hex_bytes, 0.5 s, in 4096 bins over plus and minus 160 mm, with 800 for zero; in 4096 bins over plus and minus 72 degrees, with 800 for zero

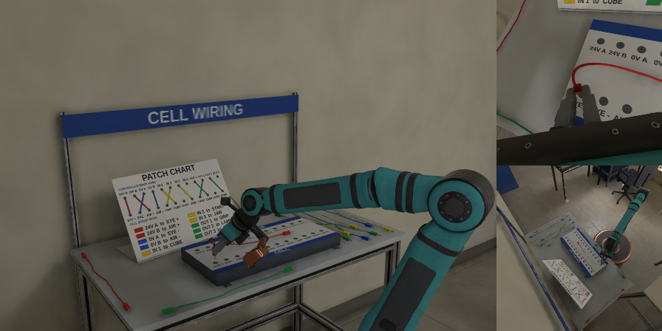R -106 599 1359, -58 77 28, 43 0 90, 11. Camera 694, 0 24 97, 100 2 0

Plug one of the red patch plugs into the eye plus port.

7A380A85D800800800FF1
